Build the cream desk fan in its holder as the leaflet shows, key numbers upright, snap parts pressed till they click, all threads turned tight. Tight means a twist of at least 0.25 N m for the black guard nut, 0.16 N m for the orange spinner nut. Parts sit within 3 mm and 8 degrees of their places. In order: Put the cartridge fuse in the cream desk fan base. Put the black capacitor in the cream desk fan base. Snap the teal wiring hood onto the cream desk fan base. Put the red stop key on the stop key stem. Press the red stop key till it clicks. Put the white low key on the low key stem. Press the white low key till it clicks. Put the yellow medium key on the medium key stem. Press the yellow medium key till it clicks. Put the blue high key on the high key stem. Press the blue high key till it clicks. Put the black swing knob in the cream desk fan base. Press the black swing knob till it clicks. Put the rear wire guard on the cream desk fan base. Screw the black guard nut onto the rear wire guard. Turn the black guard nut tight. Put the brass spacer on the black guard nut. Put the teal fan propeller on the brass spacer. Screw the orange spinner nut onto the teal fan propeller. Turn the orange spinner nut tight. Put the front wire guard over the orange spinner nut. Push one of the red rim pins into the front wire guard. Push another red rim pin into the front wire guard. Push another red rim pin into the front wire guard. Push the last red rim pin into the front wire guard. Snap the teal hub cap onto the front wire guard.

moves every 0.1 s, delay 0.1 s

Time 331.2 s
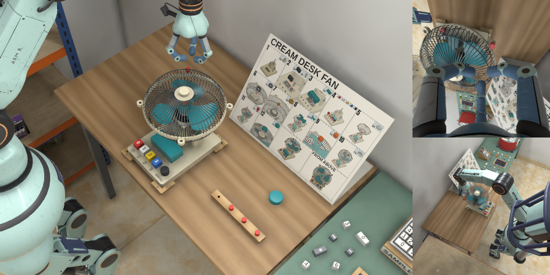C555 R486729475497598482594509534024t500480632i517510633m483510632e422633443

R516502451500509500500
R516506451500509500500
R516508451499509500500
R516509452499509500500
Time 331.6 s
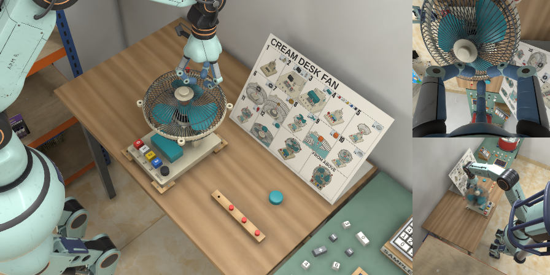C555 R493730454494598483597509521024t500480632i517510633m483510632e424630434

R516509452500509500500
R516509452500509500500
R517509450499509500500
R516510451499509500500
